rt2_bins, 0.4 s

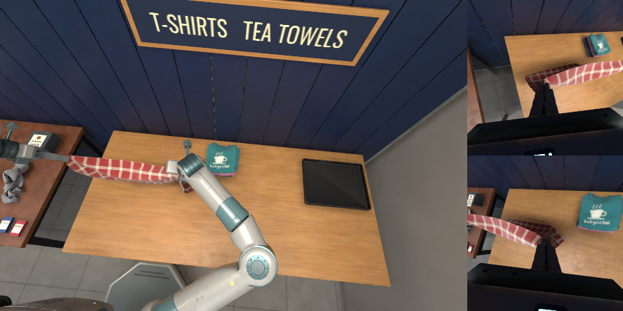R 625 -258 1126, 29 38 -88, 12 -93 -36, 3. L 624 235 1126, 29 -38 -88, -11 -93 36, 2. Base. Camera 278 -496 1970, 47 2 -88, 10 -99 4

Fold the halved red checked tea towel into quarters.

0 82 128 101 129 146 127 245 82 127 101 128 146 127 255 128 128 128
